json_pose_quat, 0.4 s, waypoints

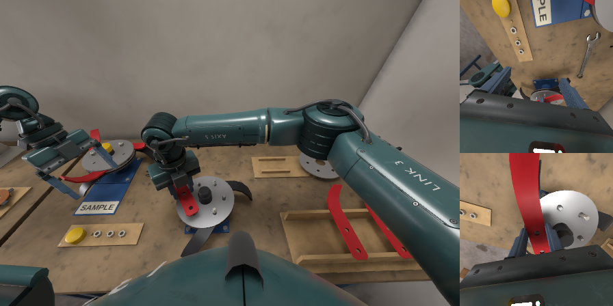R 363 155 133, 0 1 -100, 58 -81 0, 36. L 353 379 188, -11 -31 -94, 95 -33 0, 98. Base. Camera 112 5 528, 73 4 -69, 6 -100 0
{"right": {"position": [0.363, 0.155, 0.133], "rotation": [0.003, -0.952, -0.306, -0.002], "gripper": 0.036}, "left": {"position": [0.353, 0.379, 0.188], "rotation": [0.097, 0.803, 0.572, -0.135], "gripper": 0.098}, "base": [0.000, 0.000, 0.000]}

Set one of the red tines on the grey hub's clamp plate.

{"right": {"position": [0.365, 0.154, 0.125], "rotation": [0.005, -0.954, -0.301, -0.001], "gripper": 0.000}, "left": {"position": [0.353, 0.378, 0.188], "rotation": [0.099, 0.805, 0.570, -0.137]}}
